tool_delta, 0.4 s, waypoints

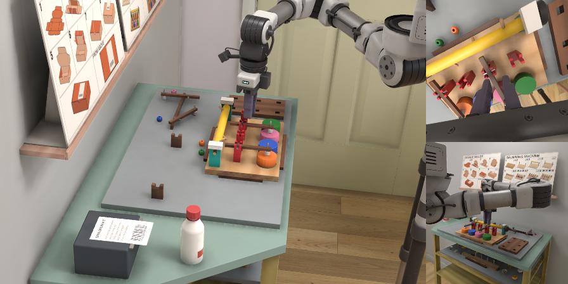R 131 846 1629, 0 100 0, 34 0 94, 21. Base. Camera 953, 2 50 87, 100 -4 0

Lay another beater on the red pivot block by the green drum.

R557515494501500558500
